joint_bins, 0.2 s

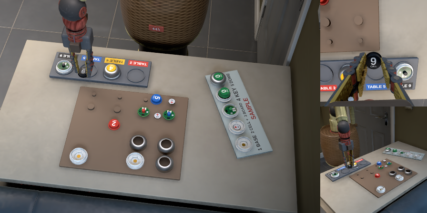R joints 21 17 36 92 1 35 -26, 539 -194 106, 0 1 -100, 6 -100 -1, 31. Torso joints 252. Base. Camera 1612 243 1426, -59 -9 -80, -18 98 2

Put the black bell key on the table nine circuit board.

145 126 129 131 128 126 111 48 128 128 128 128
